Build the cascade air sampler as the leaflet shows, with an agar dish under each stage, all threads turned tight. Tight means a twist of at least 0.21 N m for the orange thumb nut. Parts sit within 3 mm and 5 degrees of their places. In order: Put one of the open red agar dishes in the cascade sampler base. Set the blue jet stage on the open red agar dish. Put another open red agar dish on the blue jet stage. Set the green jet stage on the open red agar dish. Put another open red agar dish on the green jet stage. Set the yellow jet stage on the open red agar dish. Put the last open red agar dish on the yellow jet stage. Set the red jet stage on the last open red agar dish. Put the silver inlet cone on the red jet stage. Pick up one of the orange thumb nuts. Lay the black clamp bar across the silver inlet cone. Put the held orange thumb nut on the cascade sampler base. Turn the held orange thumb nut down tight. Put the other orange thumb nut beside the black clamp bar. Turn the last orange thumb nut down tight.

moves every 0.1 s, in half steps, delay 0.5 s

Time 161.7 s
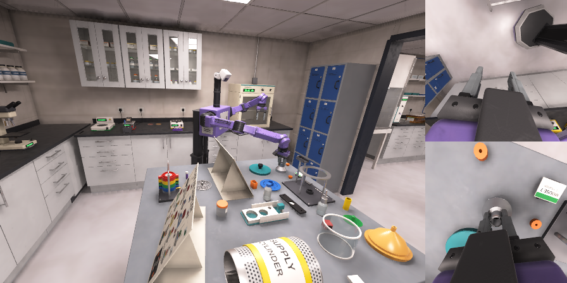C518 R642646565516598514568500426025e552573564 L626585698500600500400500509058e592564767

R394414457502508501500e394440424
R392416458500508503500
R393416459500508503500
R395414460500508503500
R394416457502508501500
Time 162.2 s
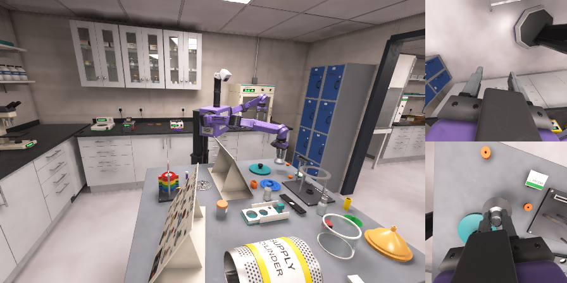C518 R631626560517598513566499424025e539559550 L626585698500600500400500509058e592564767

R394416457502508501500
R393416456500508503500e397488474
R394416457500508503500
R394416457500508503500
R394416457500508503500
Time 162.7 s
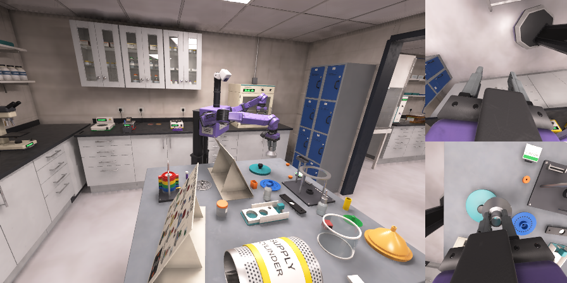C518 R609608551517598512561499421025e516549538 L626585698500600500400500509058e592564767

R393416459500508503500
R393420459500508503500
R392426458502508501500
R391434455502508501500
R388444452500506503500
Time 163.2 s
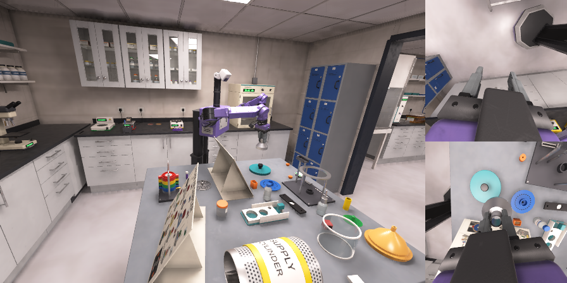C518 R587590542518598511556499417025e494548534 L626585698500600500400500509058e592564767

R384454451500508503500
R379464451500508503500
R394476457
R421488468499504502500
R447496477
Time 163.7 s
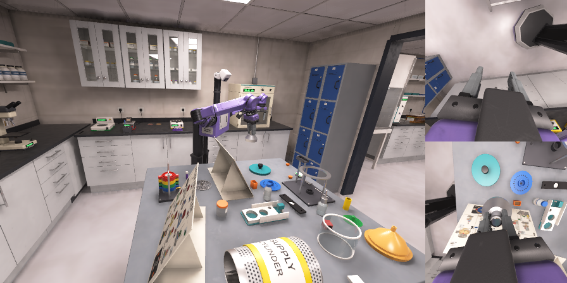C518 R565575532518598510551499414025e477553534 L626585698500600500400500509058e592564767

R464500485499502502500
R468500486500502503500
R467500487
R465500486500502500500
R465500486500502500500
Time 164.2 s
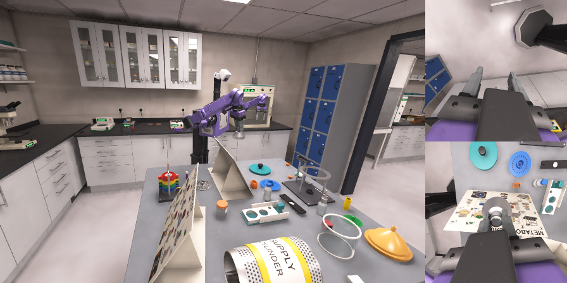C518 R545570524519598509547499412025e467563534 L626585698500600500400500509058e592564767

R470500487500502500500 Le498502499
R473502489502502501500
R474502491502502501500
R474498491500502500500
R476498489
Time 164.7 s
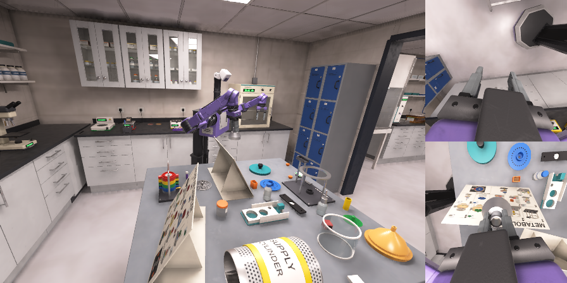C518 R538571521518598509546500411025e464568535 L626585698500600500400500509058e592564767

R474500491499502502500
R474502491
R474502491500502500500
R477500490500502500500
R477500490
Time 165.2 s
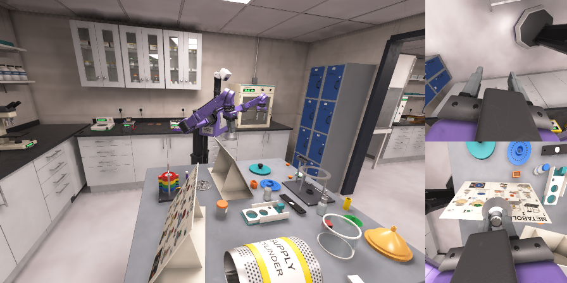C518 R532571519518598509545500411025e460569536 L626585698500600500400500508058e592564767

R471502488500502500500
R441508478500504500500
R409516464500506500500
R384524454500508500500e426504551 Le498500499
R375528450500508500500e425502559
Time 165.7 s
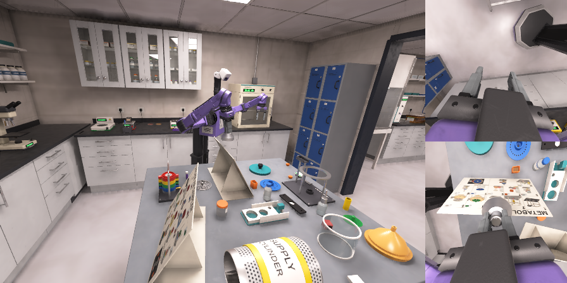C518 R527571517518598509543500410025e456568538 L626585698500600500400500509058e592564767

R374532451500508500500e432496559
R375534450500508500500e437498560
R376536451499508502500e448494556
R376538451499510502500e454490553
R375538450499510502500e464488543
